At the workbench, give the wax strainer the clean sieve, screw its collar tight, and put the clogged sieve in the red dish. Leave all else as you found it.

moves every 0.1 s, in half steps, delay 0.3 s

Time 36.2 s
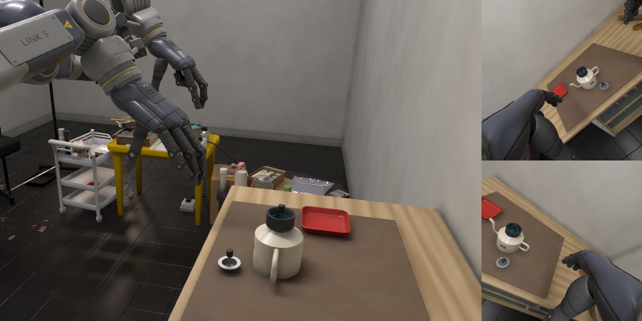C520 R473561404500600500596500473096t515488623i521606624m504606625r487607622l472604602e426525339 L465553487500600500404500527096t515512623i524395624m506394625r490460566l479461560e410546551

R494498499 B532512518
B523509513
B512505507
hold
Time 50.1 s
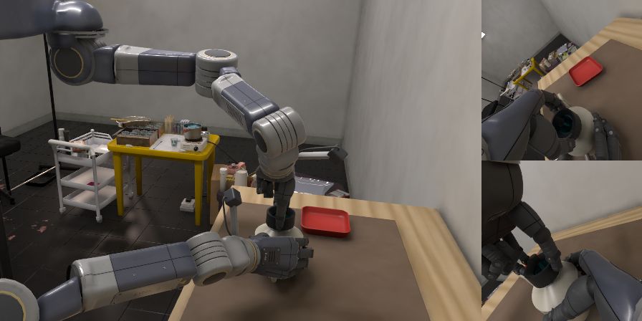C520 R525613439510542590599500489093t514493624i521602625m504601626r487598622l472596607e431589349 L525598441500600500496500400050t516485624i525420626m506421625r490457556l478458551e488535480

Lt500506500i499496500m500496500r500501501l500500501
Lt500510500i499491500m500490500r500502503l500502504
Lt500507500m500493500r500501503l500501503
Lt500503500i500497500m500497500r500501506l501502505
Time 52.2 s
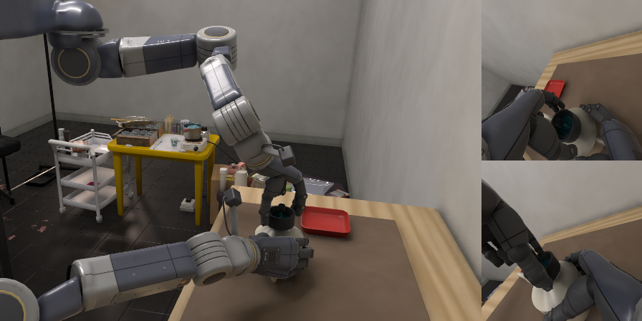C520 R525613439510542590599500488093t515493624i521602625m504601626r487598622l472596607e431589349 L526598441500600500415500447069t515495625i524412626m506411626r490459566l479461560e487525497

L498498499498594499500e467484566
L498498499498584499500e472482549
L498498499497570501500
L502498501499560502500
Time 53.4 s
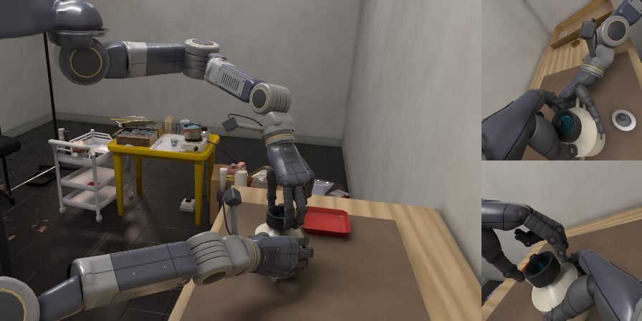C520 R525613439510542590599500488093t515493624i521602625m504601626r487598622l472596607e431589349 L526598441500600500466500594069t515495625i524412626m506411626r490459566l479461560e475535529

L498500499500606500500t500499500m500502500
L496498498500590500500t500491500i500508500m500510500e541478400
L496496498501564498500t500489500i500510500m500512500
L497496501501522498500t500489500i500510500m500511500
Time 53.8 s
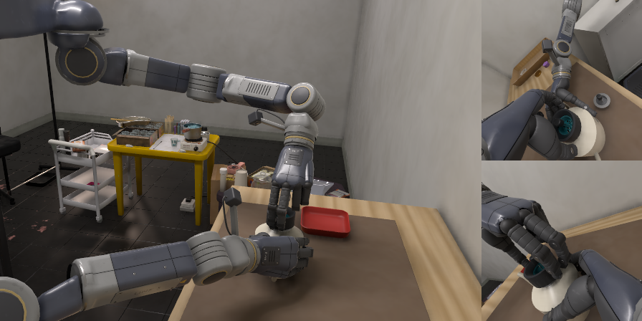C520 R525613439511542590599500488094t515493624i521603625m504601626r487598623l472596607e431589349 L526598441500600500526500596069t515495625i524412626m506411626r490459566l479461560e480548517

L496498503503480499500t500502500
L498500504503440499500t500498499i499502499m500502499
L499500502501410498500t502480497i499509498m500509497r500500498l500499498e466514591
L498500504501398498500t504462492i498517497m500516495r500500497l501500497
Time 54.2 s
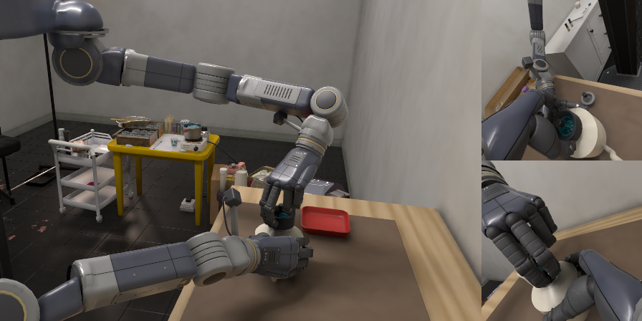C520 R525613439511542590599500488094t515493624i521603625m504600627r487598623l472596607e431589349 L525598441500600500565500576053t515489625i524421626m506422626r490459566l479461560e485545503

L498498504500398500500t505456487i498522495m500521493e461496579
L497498501498406499500r500500497l501500497
L498498499498418499500t505457486i497524494m500524492r500500497e481466540
L496498498498426499500t505460488i497523495m499522493l500500497
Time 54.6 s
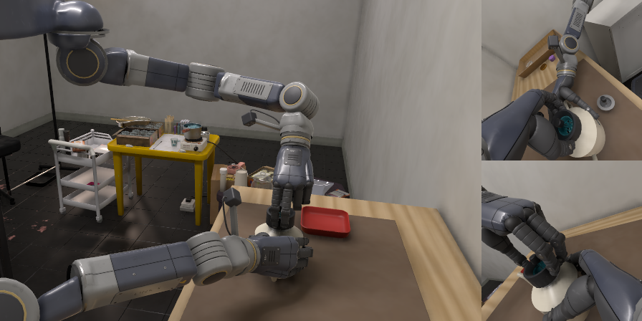C520 R525613439510542590599500489094t515493624i521603625m504600627r487598623l472596607e431589349 L526598441500600501505499600050t514487624i524422625m506422625r490459564l479461558e478548520

L496498498501430498500t504466491i497520496m499519494r499500497l500500498e496474512
L496498498500430500500t504471494i498517498m500516496l500500498
L496498498500428500500t503477496i498514498m501513497r500499497l500499498
L496500498500426500500t503483498i498511499m501510498r500499497
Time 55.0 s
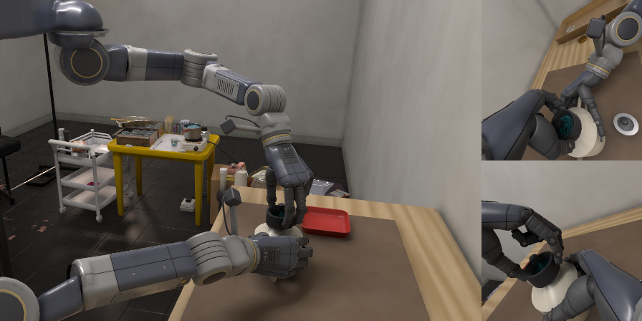C520 R525613439510542590599500489094t515493624i521602625m504600627r487598623l472596607e431589349 L526598441500600501446499584049t514486624i524422625m505422625r491460561l479461555e474541530

L496500498501420498500t503486498i498509499m500509498l500499498e527498458
L496498498501412498500t503485498r500499498l500499499
L496498498500402500500t503479497i499512498m500512497e539508421
L497498496500394500500t504469494i498517497m500517496r500498500l500499500
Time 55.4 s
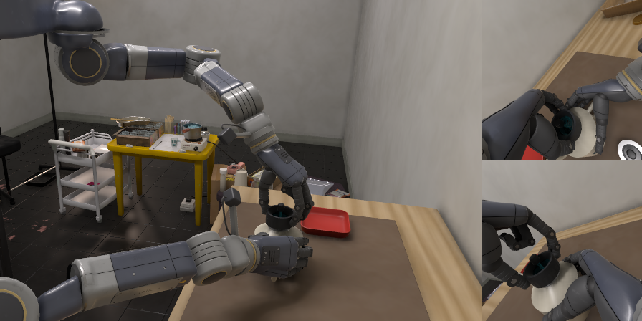C520 R525613439510542590599500489094t515493624i521602625m504600627r487598623l472596607e431589349 L526598441499600500413499550050t514487624i524422626m506422625r490459558l479460552e475538528

L497498496501390498500t504462490i498521496m500520494r499499500e536514392
L497498496503390499500i498520496m500519494
L497498496502390501500t505464491i498518496m501518494e519512390
L495500497502390501500t505466492m501517495e514480396
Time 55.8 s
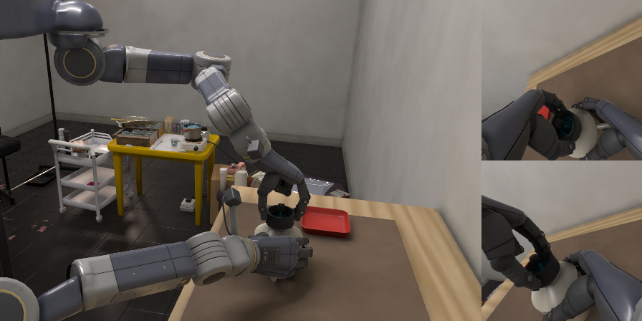C520 R525613439510542590599500489094t515493624i521602625m504600627r487598623l472596607e431589349 L526598442500600499405500469050t515487624i524422625m505423625r490457556l478459551e483540513

L495500497502390501500t505469493i498516497m501516495e508452403
L496500498500392500500t504476496i498512498m500513497e502452411
L497498496500412500500t501490499i499505499m500505499e495476432
L497498496500440500500t500501500i499500500m499500500
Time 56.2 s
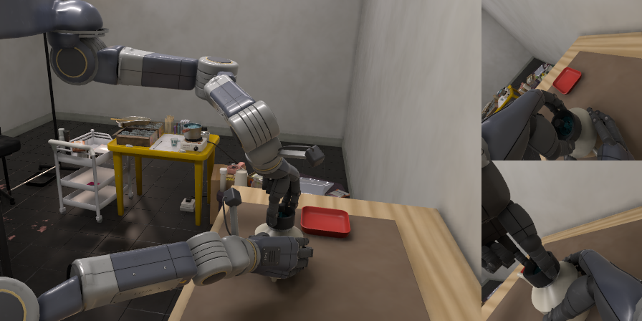C520 R525613439510542590599500488094t515493624i521602625m504600627r487598623l472596607e431589349 L526598442500600500450500413049t514487624i525423625m506423625r489457556l478459551e487540491

L498498499499482502500t500502500i500499500m500499500
L498498499499524502500t501504500i500498500m500498500
L498498499500564500500t500504500i500497500m501497500e503478533
L496498500500594500500t500508500i500491500m501491500r500500502l500501501
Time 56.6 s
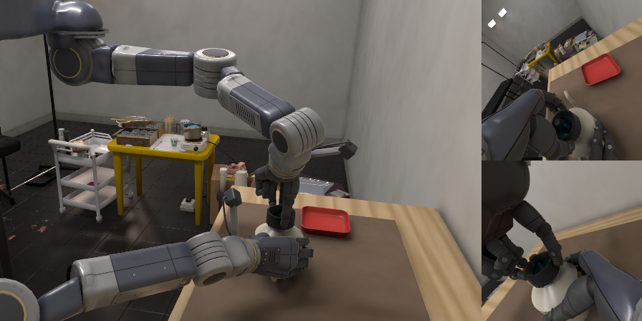C520 R525613439510542590599500489094t515493624i521602625m504600627r487598623l472596607e431589348 L526598441501600501515501401053t513488624i525420626m505421626r489457556l478459551e487535477

L496500503499606502500t501506500i499492500m501491499r501503504l501503503e501466571
L496500503499608502500t501503500i499495500m501494499r500502506l501502505
L497498501500608500500t501500500m500499500r500501503e490470583
L496498500500608500500m500501500r500500502e483470588
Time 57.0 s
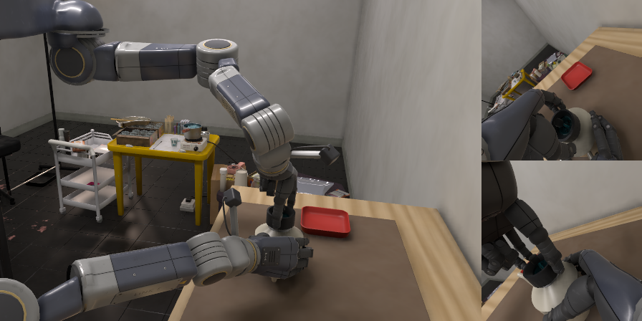C520 R525613439511542590599500488094t515493624i521602625m504600627r487598623l472596607e431589349 L526598441500600500461500408065t514494624i525414626m506414626r490458557l478459552e488531484

L496500500500608500500t500499500r500500502l500500502
L497500501500608500500e469486594
L497498501499602502500r500500502l500500502
L497498501499592502500r500500502e467484566
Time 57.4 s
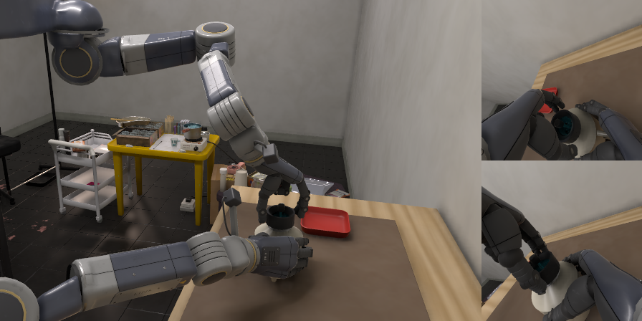C520 R525613439511542590599500488094t515493624i521602625m504600627r487598623l472596607e431589349 L526598441500600500406500467069t515495624i524411626m506411625r490459562l479461556e486523503

L498500499497582501500r500500502l501500502e473476542
L500498500497570501500r500500502
L502496501498560499500
L501496498498556499500
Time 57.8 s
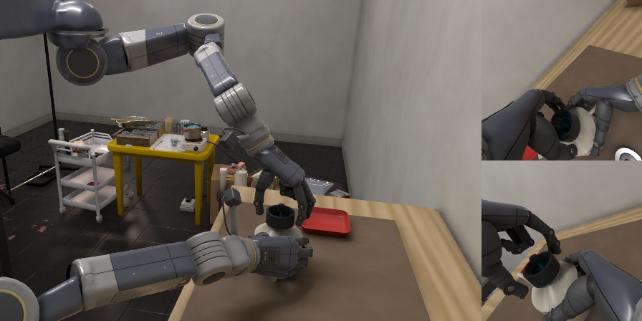C520 R525613439511542590599500488094t515493624i521602625m504600627r487598623l472596607e431589348 L525598441499600501406499534069t515495624i524411626m506411625r490460564l478461558e479520521

L500500500500558500500
L500500500500560500500e499584515
L498498499500562500500e501604503
L498498499500566500500e503604486
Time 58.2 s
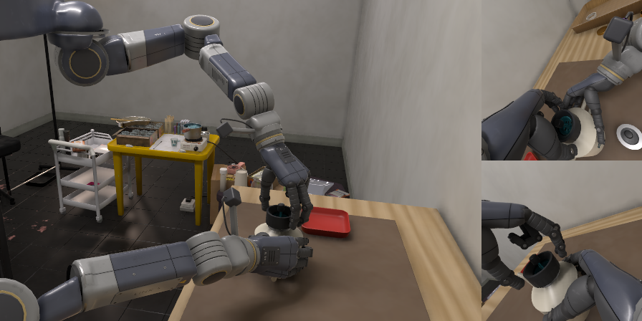C520 R525613439510542590599500489094t515493624i521602625m504600627r487598623l472596607e431589349 L525598441500600501437500578069t515495624i524411626m506411625r490460566l479461560e475521527

L498500499500580500500e512590459
L497502501500594500500
L496502500501602498500
L496498498501606498500t500497500i500502500m500503500
